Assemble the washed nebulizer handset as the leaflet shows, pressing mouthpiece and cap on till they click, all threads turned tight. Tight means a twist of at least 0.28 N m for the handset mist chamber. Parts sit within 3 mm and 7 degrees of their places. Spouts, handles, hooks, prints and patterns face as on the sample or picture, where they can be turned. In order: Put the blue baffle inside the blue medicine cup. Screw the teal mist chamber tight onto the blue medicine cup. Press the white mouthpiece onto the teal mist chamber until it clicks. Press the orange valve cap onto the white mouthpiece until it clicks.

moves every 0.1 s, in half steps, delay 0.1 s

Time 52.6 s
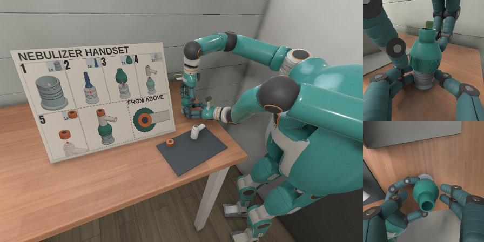C540 R515611421500600502470498595062t500460645i512540646m488539647e564559476 L517625421417524551552500585035t500527645i512475646m488476646e566555342

R503442489497494503500
R514450467489484507500
R524466442481472515500
R531486417475462523500
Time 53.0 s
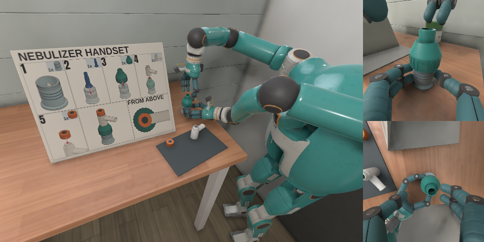C540 R517600416495600496462502592062t500460645i512540646m488539647e564555476 L517625421417524551552500585035t500527645i512475646m488476646e566555342

R531506400472456528500e502514508
R523520394475458530500e493522496
R514530399478464527500e486532485
R508532407482468526500e482534480
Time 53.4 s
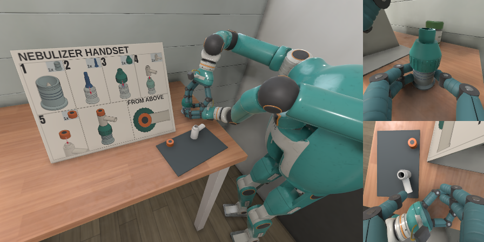C540 R522601394479594475435506575062t500460645i512540646m488539647e565558477 L517625421417524551552500585035t500527645i512475646m488476646e565555342

R507532426487474522500
R506524447490482515500
R504512468492490510500
R501506487
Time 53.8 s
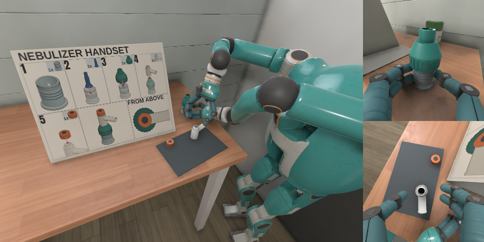C540 R523607379471588462422502563062t500460645i512540646m488539647e561564473 L517625421417524551552500585035t500527645i512475646m488476646e565555342

hold
hold
hold
R499516498t500505501i500492501m500492500
R501532496498500501500i500489501m500490500
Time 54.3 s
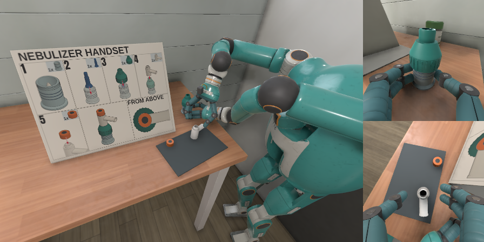C540 R523607378471587461422501562062t500460645i512540646m488539647e561565472 L517625421417524551552500585035t500527645i512475646m488476646e565555342

R503540495t500505500i500495500m500495500
R501540498t500505500i500495500m500495500
R501538498t500502500i500499500m500499500
R500532500t500508499i500492499m500493499
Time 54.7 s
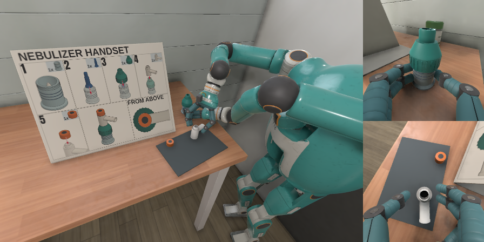C540 R523616377470587461422502562048t500467646i512531647m488531647e561570472 L517625421417524551552500585035t500527645i512475646m488476646e565555342

R500516500t500503500i500498500m500498500
R500504500t500510498i500492499m500492499
Rt500499500i500502500m500501500
hold
